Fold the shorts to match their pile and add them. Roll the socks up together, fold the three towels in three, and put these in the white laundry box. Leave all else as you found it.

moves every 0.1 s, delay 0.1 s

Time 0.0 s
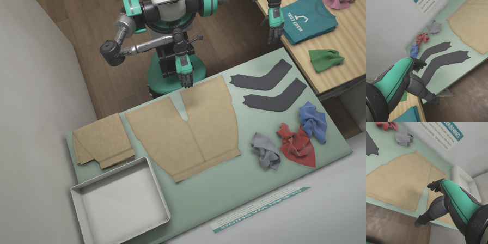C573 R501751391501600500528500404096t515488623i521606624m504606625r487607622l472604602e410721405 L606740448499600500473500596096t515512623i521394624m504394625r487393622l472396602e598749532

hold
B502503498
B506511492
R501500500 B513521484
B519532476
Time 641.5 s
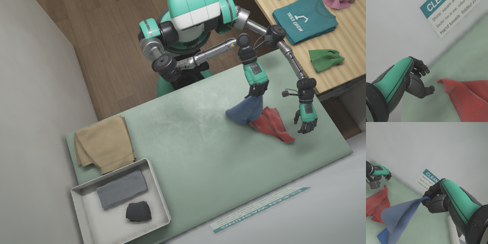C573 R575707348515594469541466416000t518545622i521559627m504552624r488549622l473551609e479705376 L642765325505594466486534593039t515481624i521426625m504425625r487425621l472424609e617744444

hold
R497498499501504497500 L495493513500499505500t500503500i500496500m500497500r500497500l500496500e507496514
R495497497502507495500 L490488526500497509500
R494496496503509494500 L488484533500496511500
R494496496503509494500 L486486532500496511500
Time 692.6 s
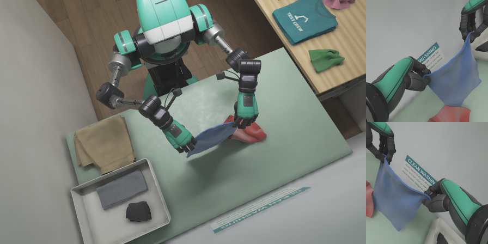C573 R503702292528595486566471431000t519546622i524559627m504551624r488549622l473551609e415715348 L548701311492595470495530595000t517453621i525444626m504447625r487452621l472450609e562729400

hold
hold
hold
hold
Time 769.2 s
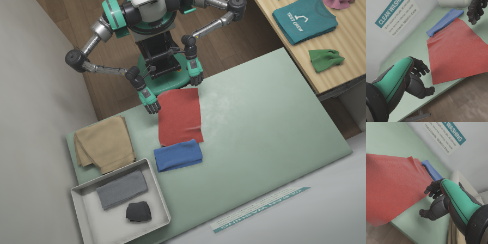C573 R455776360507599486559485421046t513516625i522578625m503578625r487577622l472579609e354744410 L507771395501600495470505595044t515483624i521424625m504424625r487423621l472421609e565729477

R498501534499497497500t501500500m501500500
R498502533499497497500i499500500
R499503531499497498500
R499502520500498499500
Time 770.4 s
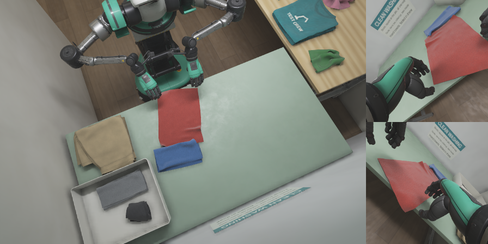C573 R456778380513598483559479422053t515513625i521581625m504581625r487581622l472584610e350744414 L508772394505600501476501597044t515483624i521424625m504424625r487423621l472421609e564729476

R515511507497511498500l500502500 L506512492509511494500
R513512507497510499500 L504513493509511494500
R511513506497510499500l500502500 L503513493509512493500
R510514505496510498500t500497500i500503500m500503500r500504500l500504499 L503514494509512494500
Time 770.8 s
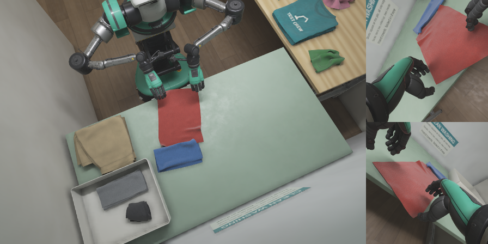C573 R463782383512597477546474415067t515506625i521588625m504588625r487588622l473589609e359750408 L511777391515598513492488599044t515483624i521424625m504424625r487423621l472421609e561729472

R508517504492507496500t500496500i500504500m500504500r500505500l500504498 L502514496506511496500
R505519504489503495500 L502515497502509498500
R503522505487500495500e500514505 L501515498500509500500
R502522505487499495500l500501500 L501514499499508500500
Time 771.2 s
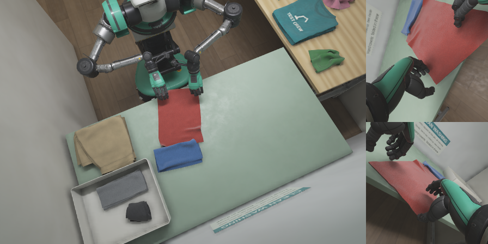C573 R466789384514593466536464414074t515502625i521591625m504591625r487592622l473593607e365756406 L512783389523595518507480598044t515483624i521424625m504424625r487423621l472421609e559731468

R502515503 L500509500499505500500
R501506501497500498500 L500504500500502500500
R500500500
hold
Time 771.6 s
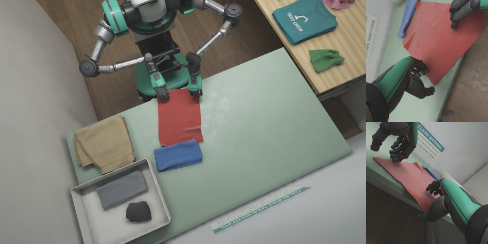C573 R467795385519588456534452419075t514502625i521592625m504592625r487593622l473594607e365760408 L513787389525596516514480597044t515483624i521424625m504424625r487423621l472421609e560733469

hold
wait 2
L499499500
hold
hold
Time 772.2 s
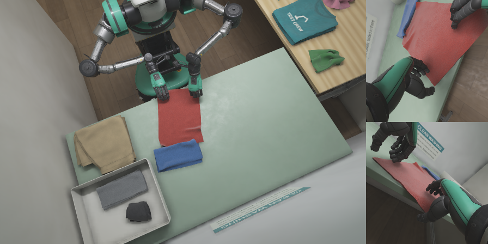C573 R467795385519587456534452419075t514502625i521592625m504592625r487593622l473594607e365760408 L513787389525596516514480597044t515483624i521424625m504424625r487423621l472421609e560733469

hold
R501500497t501501500i500499500m500499500r500499500l500499500 L500500500
R501500494499500500500t501506500i500496500m500498500r500498500l500498501 L500501500
R501500492t501500500i500499500m500499500 L500502501
R501500492499500500500t500507500i500495500m500497500r500498500 L500503501
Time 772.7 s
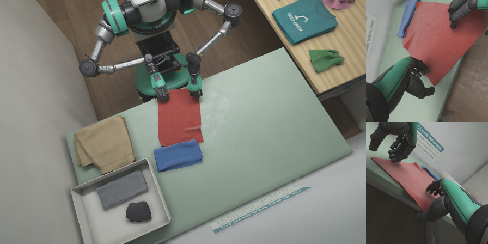C573 R467795383519587455534451420070t515505625i521589625m504590625r487592622l473593608e365760408 L512788388525596516514480597044t515483624i521424625m504424625r487423621l472421609e560733469

R502500492499500499500t499500500i501500500m500499500
R502499492t500501500i500498500m500498500r500498500l500498501 L500502500
R500499495500500500500t500501500i500498500r500493500l500494501 L500502500
R499498498501500501500t500508500i500495500m500497500r500493500l500493501 L500503500
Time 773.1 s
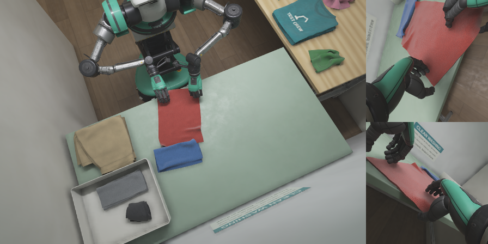C573 R468795380520587454534450420067t515506625i521587625m504589625r487589622l473591609e365760408 L512789389525596516514480597044t515483624i521424625m504424625r487423621l472421609e560734469

R498498500502500501500t500503500i500498500m500497500r500498500l500498500 L500502500
R498497500502500501500t500508500i500495500m500496500r500496500l500497500 L500502500
R498498499503500501500t500500499i500499500m500498500r500499500l499500500 L499502500
R499498499503500501500t500503500i500497500r500496500l500496500
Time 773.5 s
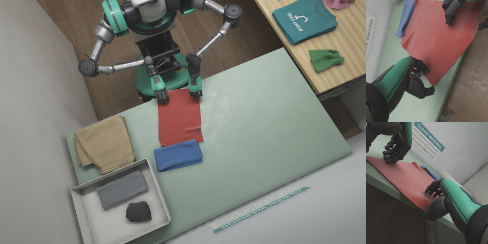C573 R467795380519588456534453419056t515513625i521582625m504585625r487583622l473585609e364759408 L512790388525596516514480597044t515483624i521424625m504424625r487423621l472421609e560734469

R499498499503500501500t501513498i500492499m500495499r500495500l500495500 L500501501
R498497500503500502500t500502500i500497500m500495500r500497500l500497500
R498497500503500502500i500499500m500495500
R498498500503500501500t500501500i500499500m500500501r500496500l500496500
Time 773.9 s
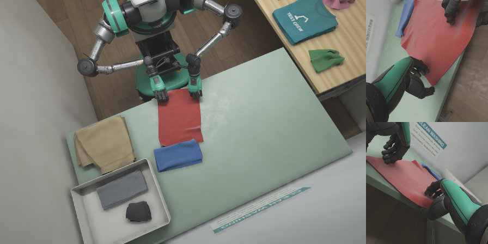C573 R467794379517590461535457417045t516518624i521578625m504580625r487579622l473581609e364758408 L512790389525596516514480597044t515483624i521424625m504424625r487423621l472421609e560734469

R498499501503500501500t500509499i500495500m500499500
R498498501503500501500t500501500i500498500m500498500r500498500l500499500 Li500500501
R498497500503500502500t500501500i500499500m500498500r500497500l500497500
R498497500504500502500t500509498i500495499m500496499r500496500l500496500
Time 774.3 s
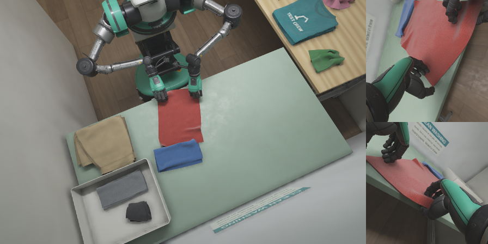C573 R466793380515592465536461415041t515521624i521575625m504578625r487576622l473578609e363757407 L512790389525596516514480597044t515483624i521424626m504424625r487423621l472421609e560734469

R498498500504500502500t500501500i500497500m500496500r500498500l500498500 L500500500i500499500
R498499500504500502500t500500501i500497501m500496501r500498500l500498500
R498498500504500502500i500499501m500496501
R498498500505500501500t500502500i500499500m500499500r500496500l500496500e499493498
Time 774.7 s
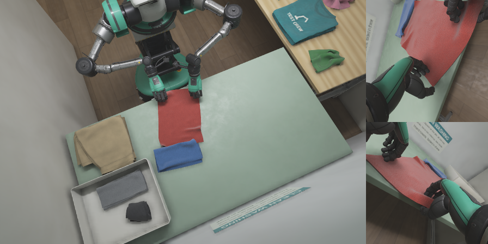C573 R465793380512595470537467413035t515523624i521572626m504574626r487572622l473574609e363756407 L512790389525596516514480597044t515483624i521424626m504424625r487423621l472421609e560734469

R498498500503500501500t501516496i500492498m500496498r500495500l500495500 Le500496500
R498499500502500501500t502528491i499485496m500493497r500495500
R499498501t503531488i499483495m500491497
R499499501i500487496m500492498r500497500l500497500
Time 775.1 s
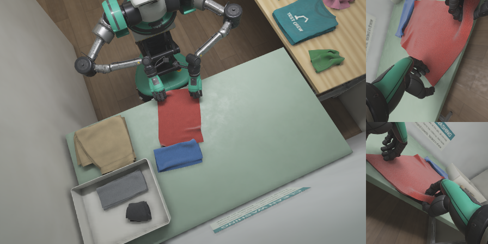C573 R464792380511596474538472412006t517543619i520560623m504567623r487567622l473569609e363754407 L512790389525596516514480597044t515483624i521424626m504424625r487423621l472421609e560733469

R499499501501500500500t502513494i500490497m500494499r500497500l500496500
R498499501t502514494i500488497m500495500r500496500l500495500 Li500499499
R499499501501500501500t501514494m500495500r500496500l500496500
R499499501501500501500t501515493i499486495m500495499r500496500l500496500
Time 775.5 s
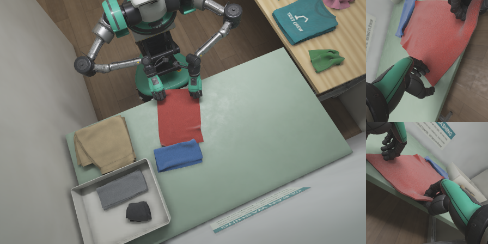C573 R464792380511596475538473411000t517547618i521560623m504562623r487563622l473565609e362753407 L512790389525596516514480597044t515483624i521424625m504424625r487423621l472421609e560733469

R499499501502500501500m500494499r500496500l500496500
R498499502t501516493i499485495 Li500499501
Rt502517491i499484494m500494498
R499499501t502518491i499483494m500494498r500498500l500498500
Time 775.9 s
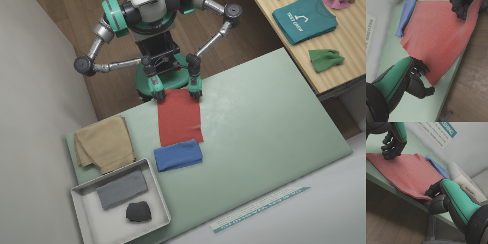C573 R463792381510597477538475411000t517547619i521560624m504560624r487558622l473560609e362753407 L512790389525596516514480597044t515483624i521423625m504424625r487423621l472421609e560733469

R499499501t502519490m501493497
Ri500482493r500498500
R499499501t502520490m501492497l500499500
R499499502i499482493
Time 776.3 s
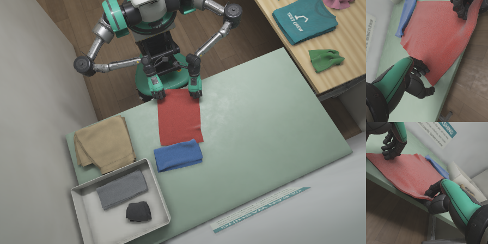C573 R463792381510597477538475411000t517547620i521559625m504560624r487556622l473558609e362753407 L512790389525596516514480597044t515483624i521423625m504424625r487423621l472421609e560733469

Rr500499500l500499500 Li499500500
Rt501520489i497481493r500498500l500498500
R500500500m500493497
Ri498480492
Rt502521488m500493497 Li501500500
hold
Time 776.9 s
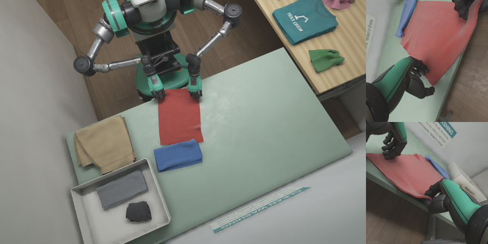C573 R463791382510597477538475411000t517547620i521559625m503558624r487554622l473556609e362753407 L512790389525596516514480597044t515483624i521424625m504424625r487423621l472421609e560733469

Rt502522488i499480492m501493497
Rl500499500
Rr500499500
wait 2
R497499501502499501500 L497500503500499500500i499500500
R494499502505498502500 L493500507
R492499502506497503500i499479492 L491500509500498500500
